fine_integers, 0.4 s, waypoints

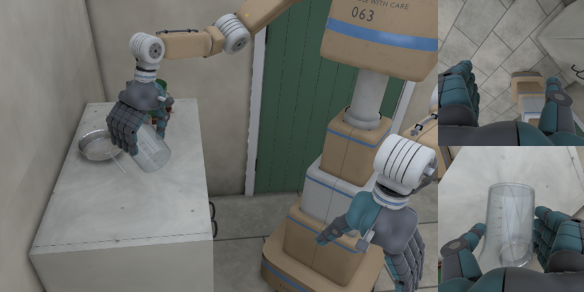R 670 -437 1012, 24 2 -97, 97 -5 24, 106, tips 0 -71 180, 43 61 183, 14 61 183, -14 61 183, -43 61 183. L 654 242 990, 0 0 -100, 0 -100 0, 156, tips 0 97 180, 43 -93 183, 14 -93 183, -14 -93 183, -43 -93 183. Camera 1211 296 1626, -63 -51 -59, -63 78 0
66980,-43710,101239,21506,20524,2818,10574,0,-7059,18003,4273,6093,18330,1424,6096,18330,-1424,6096,18330,-4273,6092,18330,65380,24228,99033,-31389,-5,44,15640,0,9662,18023,4273,-9340,18342,1424,-9339,18342,-1424,-9340,18342,-4273,-9340,18342

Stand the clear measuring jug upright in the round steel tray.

70097,-44796,104541,17853,19783,-790,9075,0,-5527,18111,4273,5465,18334,1424,5495,18331,-1424,5495,18331,-4273,5492,18331,65382,24190,99057,-31392,-1,45,15640,0,9662,18023,4273,-9340,18342,1424,-9340,18342,-1424,-9339,18342,-4273,-9340,18342
